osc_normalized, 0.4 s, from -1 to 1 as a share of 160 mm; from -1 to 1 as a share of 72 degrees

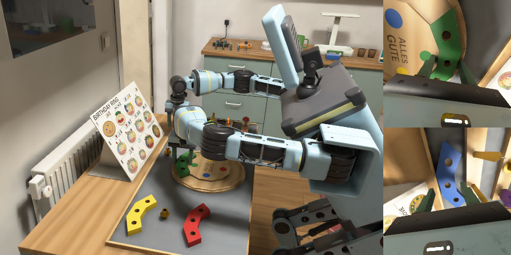R 684 -286 65, 1 1 -100, -100 -8 -1, 62. L 588 -14 43, -1 1 -100, 100 1 -1, 56. Base. Camera 330 1111 781, 18 -88 -45, -98 -21 3

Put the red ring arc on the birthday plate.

[0.000, 0.000, 0.000, 0.000, 0.000, 0.000, -0.13, -0.015, 0.044, 0.154, 0.000, 0.001, 0.074, -0.01, 0.000, 0.000, 0.000]
